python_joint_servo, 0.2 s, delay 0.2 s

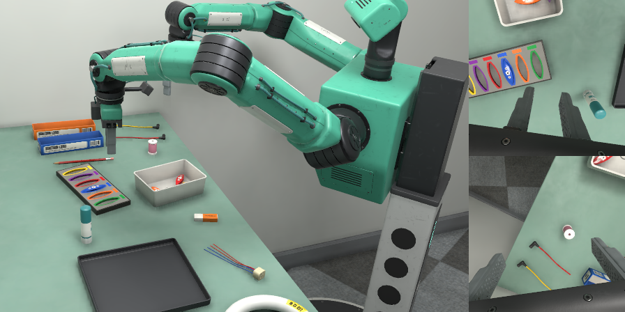R joints 106 6 -89 73 -75 97 -112, 614 60 225, 0 0 -100, 0 100 0, 110. L joints -30 134 20 96 127 -71 61, 572 437 191, -1 0 -100, -67 74 1, 33. Torso joints 575. Camera -268 1513 892, 37 -80 -46, -88 -46 8
right.servo_j([1.855, 0.109, -1.560, 1.278, -1.314, 1.690, -1.954])
right.gripper.move(0.110)
left.servo_j([-0.525, 2.336, 0.343, 1.672, 2.213, -1.247, 1.068])
left.gripper.move(0.033)
torso.move(0.575)

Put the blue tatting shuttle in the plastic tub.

right.servo_j([1.854, 0.109, -1.559, 1.280, -1.314, 1.690, -1.953])
left.servo_j([-0.808, 2.400, 0.501, 1.520, 2.179, -1.172, 1.395])
